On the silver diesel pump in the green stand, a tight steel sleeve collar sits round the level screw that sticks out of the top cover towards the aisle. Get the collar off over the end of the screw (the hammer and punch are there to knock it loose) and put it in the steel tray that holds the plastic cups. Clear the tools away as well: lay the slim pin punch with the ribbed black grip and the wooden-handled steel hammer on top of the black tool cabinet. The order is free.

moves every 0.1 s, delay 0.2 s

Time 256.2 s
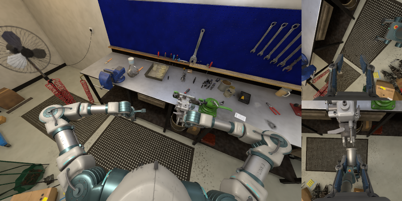C549 R565666343514591540594500467023e631615294 L471665352511594533505533406048e389607322 E508550

B527513509
B533515510
R496501503 B539518512
B545520515
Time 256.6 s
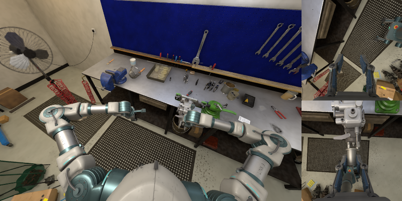C549 R565666343514591540594500467023e629615294 L470665352511594533505533406048e388607323 E508550

B550522516
B553523517
B555525518
B558527519
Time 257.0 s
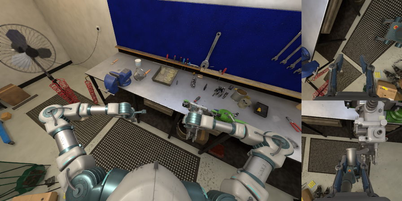C550 R568666338515591539594499467023e637615285 L474666346512594533505532405048e395606315 E508550

B561529520
B563530521
B566530523
B567531523
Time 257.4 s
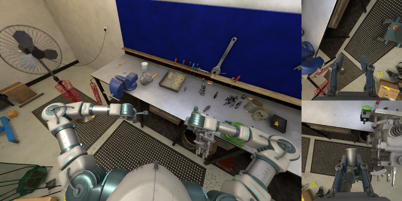C550 R570666336514591540594500467023e638616282 L476665345511594533504533406048e395606317 E509550

B567533522
B566534521
B565533521
B563532521
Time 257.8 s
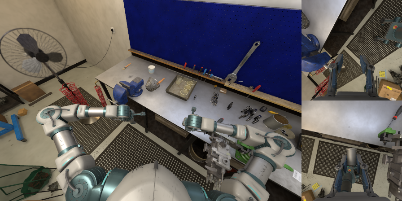C551 R563668333513591539594500467023e628616280 L469666341511594532504532405048e383607308 E508550

B562529520
B560527519
B557526518
B553525517
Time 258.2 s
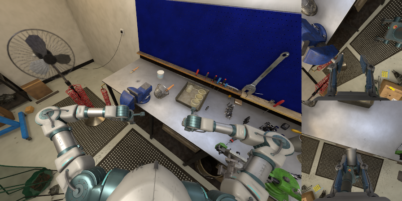C551 R564667332514591539594500467023e631615280 L470666341511594532505532405048e386607308 E508550

B549523516
B544521515
B540518514
B535516512
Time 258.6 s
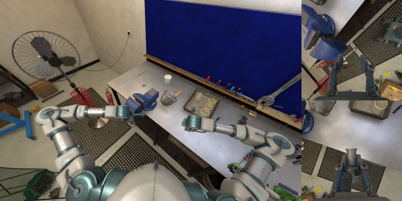C551 R564667332514591539594500467023e631615280 L470666341511594533505532405048e386607308 E508550

B529513509
B523511507
B517508506
B511505504
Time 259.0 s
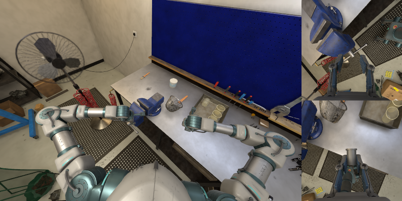C551 R564667332514591539594500467023e631615280 L470666341511594532505532405048e386607307 E508550

hold
hold
hold
R511506504
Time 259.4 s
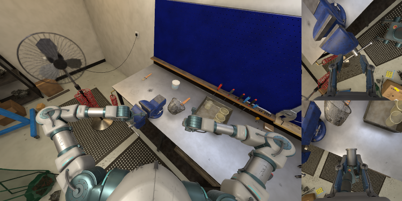C551 R564667332514591539594500467023e632616279 L470666340511594532505532405048e387607308 E508550

R521512514500502500500
R530518521501503500500
R537520525501503500500
R540522525501503500500
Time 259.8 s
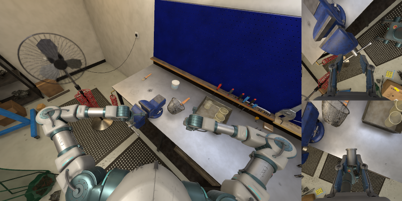C551 R568669336514591539594500466023e632617279 L470666341511594533505532406048e386607309 E508550

R541522525501503500500
R541522525502503500500e504504492
R541521526502504500500e502501496
R541521526502504499500
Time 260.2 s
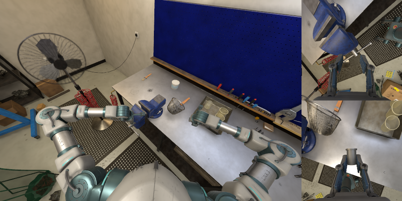C551 R584679347516591538592500462023e635621273 L470666341511594533505532405048e385607309 E508550

R540521526502503499500
R539522526501503499500
R539523525501503500500
R537524524502502500500
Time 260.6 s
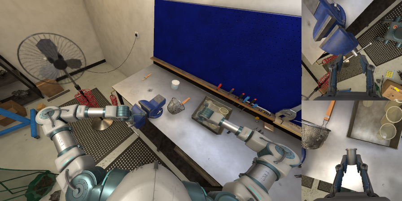C551 R602688359518590539590500457023e636624272 L470666341511594533505532405048e385607309 E508550

R535526524502502499500
R533528523
R530529522
R528531521
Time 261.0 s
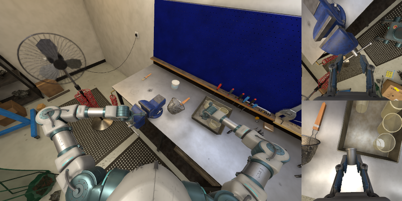C551 R618699370520590538589500454023e633629276 L469666341511594533505532405048e385607309 E508550

R526531519502501500500
R521526516
R515519512
R508510506
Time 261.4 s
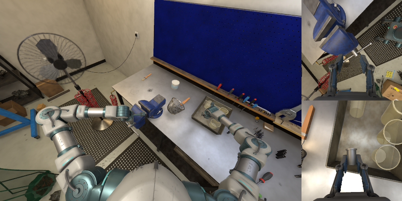C551 R630712379520590538588500453023e627636283 L469666341511594533505532405048e385607309 E508550

hold
hold
R498499499500500499500
hold
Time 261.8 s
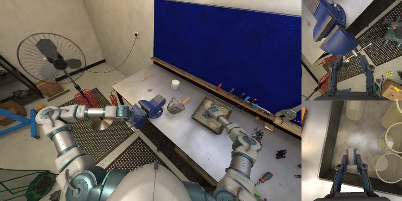C551 R635718382520590539588501453023e623640286 L469666341511594533505532405048e385607308 E508550

L499501499
hold
R499500499
R499504500
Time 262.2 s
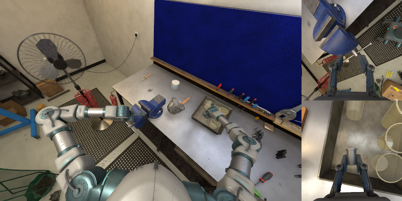C551 R635718382521590539588500453023e623640286 L469666341511594533505532405048e385607309 E508550

R500511503
R500519507
R500525510
R499525509
